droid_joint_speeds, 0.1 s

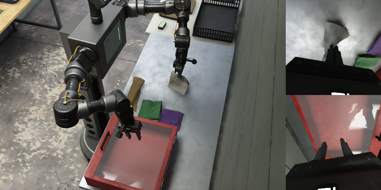R joints 127 69 -129 125 -72 -1 46, 435 -441 230, 21 1 -98, -97 -12 -21, 44. L joints 96 21 -114 102 -67 1 -8, 504 160 118, 0 -1 -100, 3 -100 1, 3. Torso joints 840. Base. Camera 798 -1168 1545, -25 59 -77, 93 36 -3

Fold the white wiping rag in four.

[0.00, 0.00, 0.00, 0.00, 0.00, 0.00, 0.00, 0.60, 0.03, 0.01, 0.15, 0.09, -0.06, -0.11, 0.71, 0.98, 0.000, 0.000, 0.000, 0.00]
